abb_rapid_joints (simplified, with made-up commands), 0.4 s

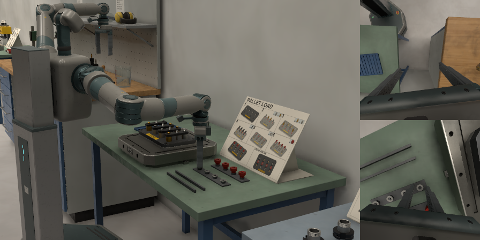R joints 110 108 -113 110 -97 88 -136, 317 -667 36, 0 1 -100, 65 76 0, 39. L joints -22 132 29 88 129 -91 18, 540 467 394, 0 0 -100, 0 100 0, 128. Torso joints 622. Base. Camera -980 -2135 703, 61 75 -24, 78 -63 0
T_ROB_R: MoveAbsJ [109.7,107.9,-113.0,110.1,-96.7,88.0,-135.8], v10, fine, tool0;
T_ROB_R: g_MoveTo 38.7;
T_ROB_L: MoveAbsJ [-22.2,132.3,29.3,88.0,128.5,-91.4,17.7], v10, fine, tool0;
T_ROB_L: g_MoveTo 128.0;
Set_torso [622.4];
Set_base [0.0,0.0,0.0];

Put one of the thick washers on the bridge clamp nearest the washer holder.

T_ROB_R: MoveAbsJ [108.9,107.9,-114.2,110.2,-97.5,85.9,-135.6], v30, fine, tool0;
Set_base [0.0,0.1,0.0];
